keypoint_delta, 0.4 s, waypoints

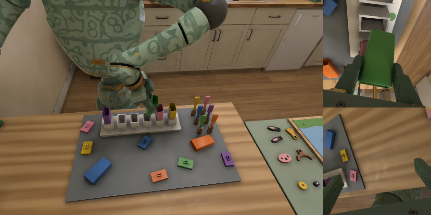R -535 381 415, 38 88 -29, -92 39 -1, 110. L -19 491 499, 41 89 19, -7 -17 98, 45. Base. Camera 626, 3 72 70, 100 -4 0

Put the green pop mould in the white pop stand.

R501499500500501500499500500 L494506489501501493499499503 B500500500
